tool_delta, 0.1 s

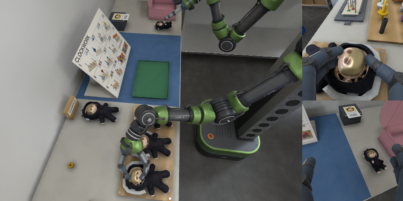R 113 556 999, -72 57 40, 40 -13 91, 126, tips 0 -75 146, 12 74 147, -12 74 147. L -69 708 111, 13 52 -84, -99 16 -5, 40, tips 0 30 145, 12 -24 146, -12 -31 147. Camera 775, -1 84 54, 100 1 0

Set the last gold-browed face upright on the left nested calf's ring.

R500500500500500500500 L503498498500500500506t500504500i500495500m500497500
